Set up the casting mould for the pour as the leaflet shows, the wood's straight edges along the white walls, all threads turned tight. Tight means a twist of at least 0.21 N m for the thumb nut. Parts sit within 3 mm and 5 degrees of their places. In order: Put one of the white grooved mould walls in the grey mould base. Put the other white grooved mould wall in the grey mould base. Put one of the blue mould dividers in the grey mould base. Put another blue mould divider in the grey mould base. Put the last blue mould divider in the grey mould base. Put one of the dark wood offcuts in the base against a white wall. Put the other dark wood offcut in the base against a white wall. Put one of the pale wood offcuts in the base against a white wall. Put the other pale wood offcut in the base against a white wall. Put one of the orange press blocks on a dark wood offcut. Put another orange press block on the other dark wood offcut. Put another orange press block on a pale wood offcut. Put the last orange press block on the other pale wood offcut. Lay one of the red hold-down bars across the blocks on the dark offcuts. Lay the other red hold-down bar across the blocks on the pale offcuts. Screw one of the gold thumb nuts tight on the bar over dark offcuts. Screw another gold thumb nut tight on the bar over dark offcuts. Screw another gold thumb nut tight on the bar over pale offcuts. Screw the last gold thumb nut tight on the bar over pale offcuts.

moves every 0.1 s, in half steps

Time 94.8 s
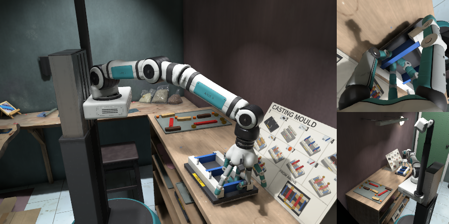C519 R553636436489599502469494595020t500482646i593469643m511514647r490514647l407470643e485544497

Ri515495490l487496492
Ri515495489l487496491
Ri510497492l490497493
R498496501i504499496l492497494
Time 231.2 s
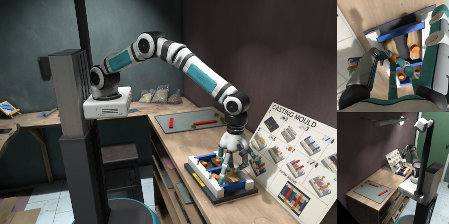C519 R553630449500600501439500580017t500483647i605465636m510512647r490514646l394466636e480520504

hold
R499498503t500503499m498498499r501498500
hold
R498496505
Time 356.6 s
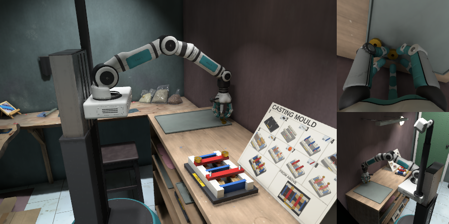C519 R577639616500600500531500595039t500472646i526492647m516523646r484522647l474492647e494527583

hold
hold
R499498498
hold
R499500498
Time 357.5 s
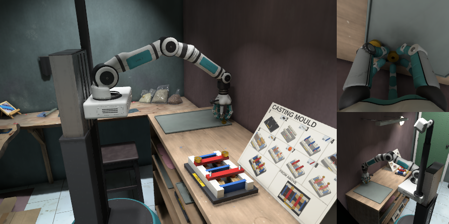C519 R577641616500600500531500595039t500472646i526492647m516523646r484522647l474492647e494528583

R483506493
R476500492
R474496492
R483500493
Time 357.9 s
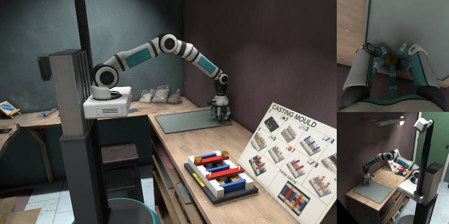C519 R572642615500600500531500595040t500472646i526492647m516523646r484522647l474492647e493524582

R499504498
R509506501
hold
hold
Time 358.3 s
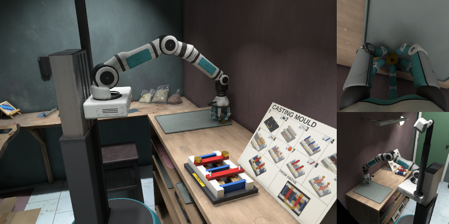C519 R574644615500600500531500595040t500472646i526492647m516523646r484522647l474492647e493526583

hold
Rt500502500i497501500m498498500r502497500l504501500
Rt500504500i495501500m497496500r503496500l505502500
Rr503496500l505502500
Rt500504501i495502500m497496500r503495500l505502500
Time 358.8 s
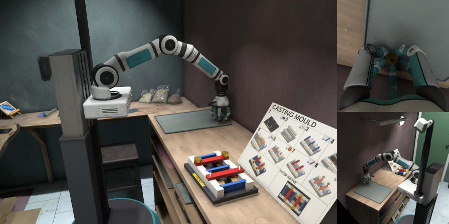C519 R574644615500600500531500595032t500476646i522493647m514520646r487519647l478493647e493526583

Rt500504501i495502500m497496500r503495500l506502500
Rt500504500i495502499m497496500r502497499l500500499
Rt500501500i500500499m497496500r500500499l500500499
Rt500503498i495502497m498497498r503495497l507502497
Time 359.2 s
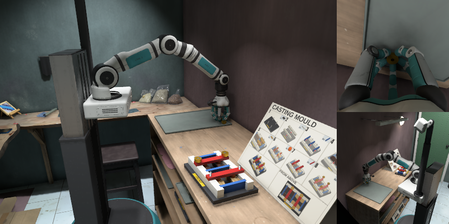C519 R574643615500600500531500595027t500478647i520493647m512517647r487518647l479493647e493526583

Rt500507496i489503495m495493495r507490495l513504495
Rt500509496i487504494m494491494r509488494l515505494
Rr508489494
Ri487504494
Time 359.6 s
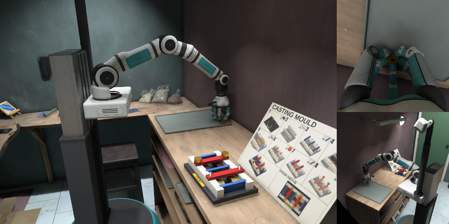C519 R574644615500600500531500595025t500479647i520494647m512516646r489516647l481494647e493526583

Rt500509496r507488494l513505493
Ri486504493m493491494r507488493
Rl514505493
R497482492m492490494r507487493
R498452482i485504492l515505492
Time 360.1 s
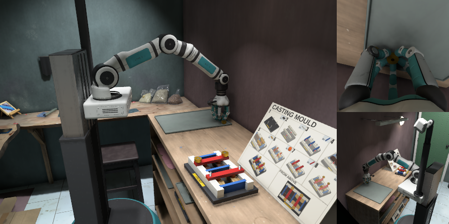C519 R574641614500600500531500595024t500479647i520494647m512516646r489516647l481494647e493525582

R496432453500498500500t500510495r507487492
R493430415500494500500m492490493r508487492
R492438388500488500500t500511495i484504492m492489493r509486492l516506491
R490450376500484500500t500511494i483504491m491488492r509485491l517507490
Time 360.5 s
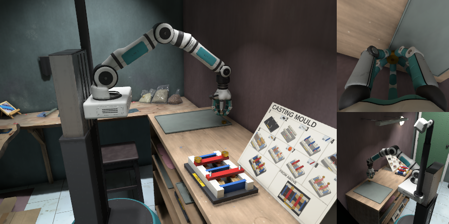C519 R572627595500600500525500597024t500479647i519494647m512516646r489516647l481493647e489512573

R488462372498480501500
R490468372498478501500
R490472370500476500500
R489476368500474500500
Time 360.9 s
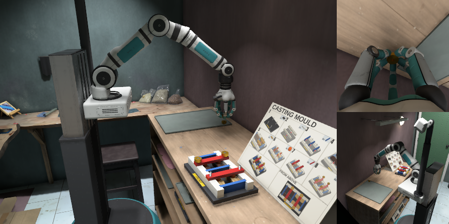C519 R570621570500600500510500599024t500480646i519494647m512516646r489516647l481494647e485502560

R489478368498474501500
R489480368498474501500
R489484368498474501500
R491486367498472501500
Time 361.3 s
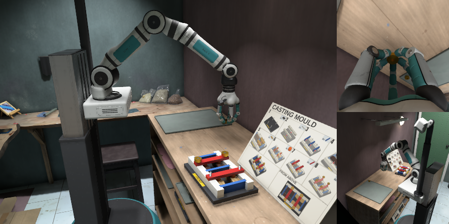C519 R567618541500600500490500599024t500480646i519494647m512516646r489516647l481494647e482499547

R492488369498472501500
R489490368500472500500
R487492369500472500500
R489492368497474499500
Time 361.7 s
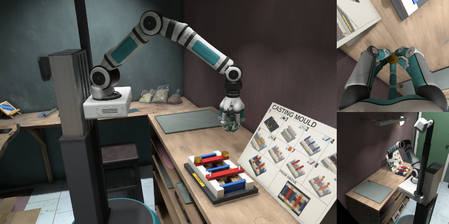C519 R565616509500600501466499594024t500480646i519494647m512516646r489516647l481494647e481500535

R490494370497474499500
R490498370500474500500
R489500368500476500500
R489504368498478501500
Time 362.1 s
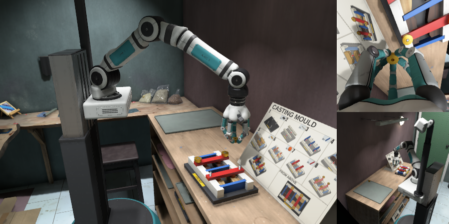C519 R563615483500600501451499587024t500480646i519494647m512516646r489516647l481494647e481506522

R488506372497480499500
R490512376497482499500
R491520397498486501500
R494530430500492500500
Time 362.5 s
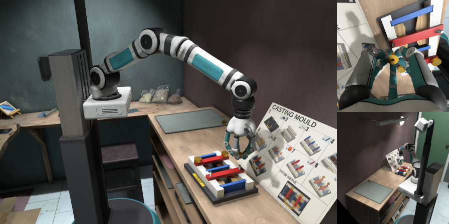C519 R560620455499600501439499579024t500480646i519494647m512516646r489516647l481494647e482517509

R495526462
R495512487497500499500
hold
hold
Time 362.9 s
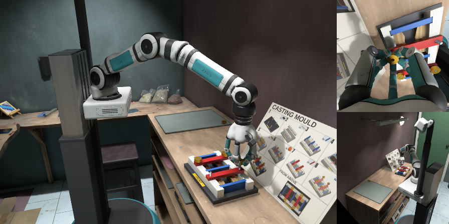C519 R560623451500600500438500579024t500480646i519494647m512516646r489516647l481494647e483521506

hold
Rt500511495i483503491r508485491
hold
R499496504
hold
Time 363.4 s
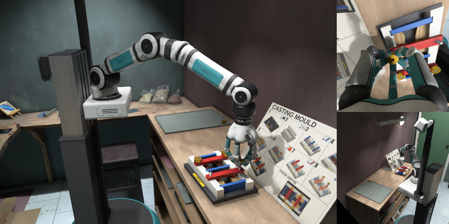C519 R560623451500600500438500579024t500479647i519494647m512516646r489516647l481494647e483521506

hold
R497498503
hold
hold
R496498501
